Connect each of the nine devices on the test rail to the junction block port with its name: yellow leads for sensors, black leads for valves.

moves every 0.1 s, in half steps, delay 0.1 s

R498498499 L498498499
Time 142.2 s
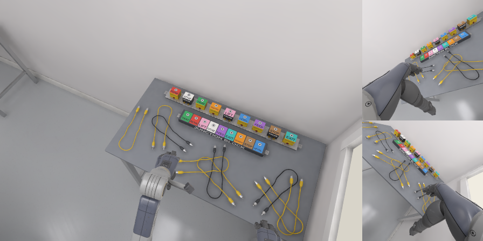C561 R561746259500600500524500597096t515488623i521606624m504606625r487607622l472604602e535754192 L486734319500600500476500403096t515512623i521394624m504394625r487393622l472396602e460737243

R498504499 L498504499
R498516499e500518500 L498516499e500518500
R498532499e502534500 L497532497e500534500
R498544499e494544501 L498546499e498544499
R498548499e486546501 L498550499e495546497
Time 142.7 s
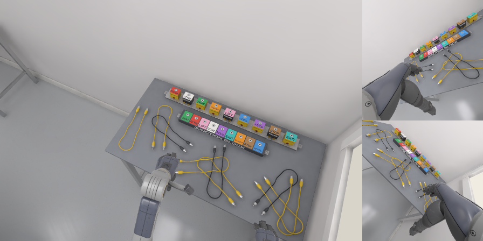C561 R561754260500600500524500597096t515488623i521606624m504606625r487607622l472604602e534761192 L486742319500600500476500403096t515512623i521394624m504394625r487393622l472396602e460743243

R497542497e494542500 L498542499e498542499
R497536497e502538500 L498534499e502538501
R498536499e504538499 L498534499e502538501
R498536499e504538499 L497538497e500540500
R498530499e512534499 L498530499e505534503
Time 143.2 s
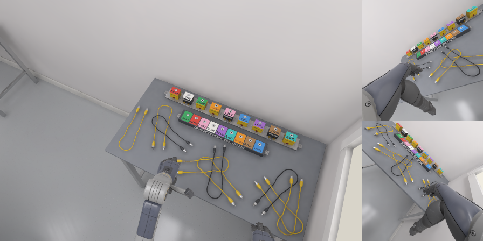C561 R561765259500600500524500597096t515488623i521606624m504606625r487607622l472604602e533772192 L486753319500600500476500403096t515512623i521394624m504394625r487393622l472396602e459755243

R498516499e520522499 L498516499e507522504
R498502499
hold
hold
hold
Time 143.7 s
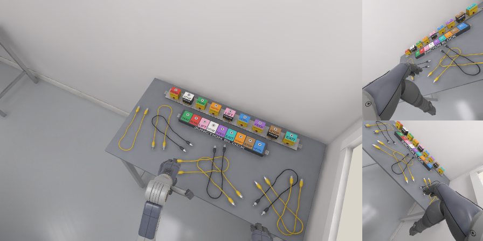C561 R561766259500600500524500597096t515488623i521606624m504606625r487607622l472604602e535775192 L486754319500600500476500403096t515512623i521394624m504394625r487393622l472396602e460757243

R497498505501498498500
R497494513503494497500
R496488532509486494500
R494482551514478488500
R494476565517474487500
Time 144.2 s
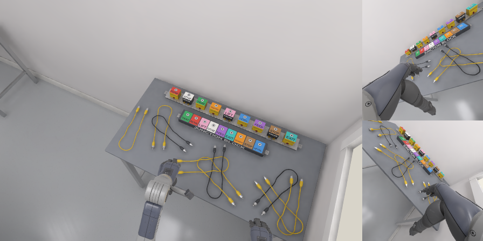C561 R560764267505600506514493599096t515488623i521606624m504606625r487607622l472604602e539774193 L486754319500600500476500403096t515512623i521394624m504394625r487393622l472396602e460757243

R493474570522472488500
R495474571522472488500
R495474571522474488500e531486515
R495474571524474490500e527486516
R495476569525474494500e523488519
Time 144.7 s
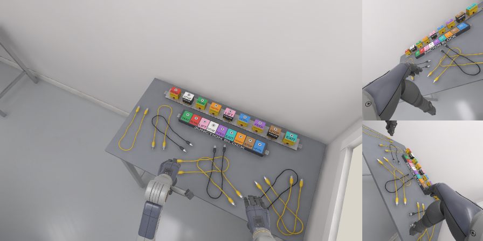C561 R560757288511595528486474595096t515488623i521606624m504606625r487607622l472604602e548770198 L486754319500600500476500403096t515512623i521394624m504394625r487393622l472396602e460757243

R497476569523474494500
R497476571524474496500
R496476567524476496500
R498478558522480497500
R497486538514486499500
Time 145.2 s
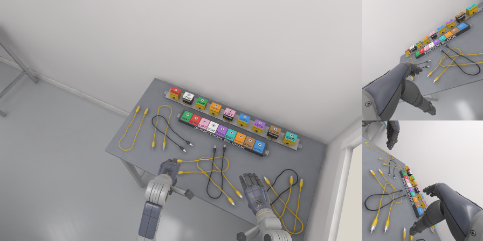C561 R560751308505587549464456582096t515488623i521606624m504606625r487607622l472604602e554766205 L486754319500600500476500403096t515512623i521394624m504394625r487393622l472396602e460758243

R498492517508494500500
hold
R496498499
hold
hold
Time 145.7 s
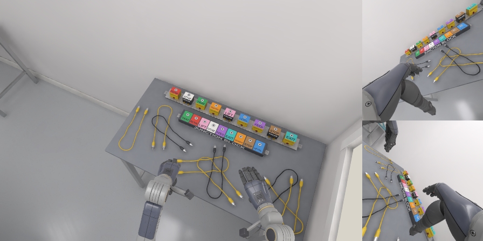C561 R560750311504585552461453579096t515488623i521606624m504606625r487607622l472604602e555766207 L486754319500600500476500403096t515512623i521394624m504394625r487393622l472396602e460758243

hold
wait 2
R495498495
hold
hold
R498498499
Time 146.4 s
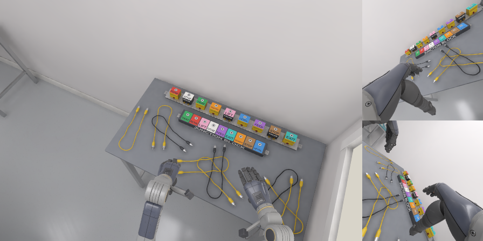C561 R559750311504585552461453579096t515488623i521606624m504606625r487607622l472604602e554766206 L486754319500600500476500403096t515512623i521394624m504394625r487393622l472396602e460758243

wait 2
B507502494
B519505484
B531508474
B540510467
B546511462
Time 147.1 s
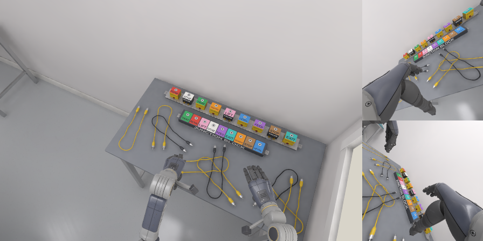C561 R567749315508585552467453582096t515488623i521606624m504606625r487607622l472604602e555766212 L494754329500600500469500405096t515512623i521394624m504394625r487393622l472396602e464758255

L499500502 B548512460
B546511462
B539510467
L496496493 B529507475
B518504484
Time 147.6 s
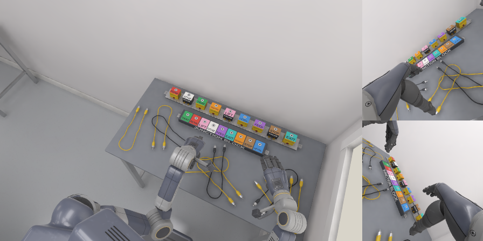C561 R583750324514585550479453586096t515488623i521606624m504606625r487607622l472604602e557766222 L513755347500600500457499410096t515512623i521394624m504394625r487393622l472396602e472758277

hold
hold
hold
hold
hold
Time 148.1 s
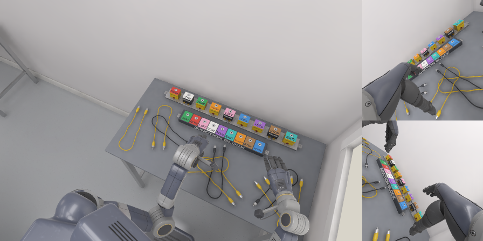C561 R584749322515585550479453586096t515488623i521606624m504606625r487607622l472604602e557766222 L514754346500600500456500410096t515512623i521394624m504394625r487393622l472396602e473758278

hold
hold
hold
hold
hold
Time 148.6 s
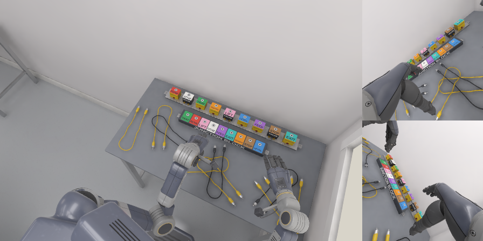C561 R584750323515585550479453586096t515488623i521606624m504606625r487607622l472604602e557766222 L514754347500600500456500410096t515512623i521394624m504394625r487393622l472396602e473758279

hold
Li499500500m500510500r500504501
Li497500500m500534493r500524499l501512505
Li495500500m501554471r501557481l504543504
Li495500500m502547457r502558455l507562480
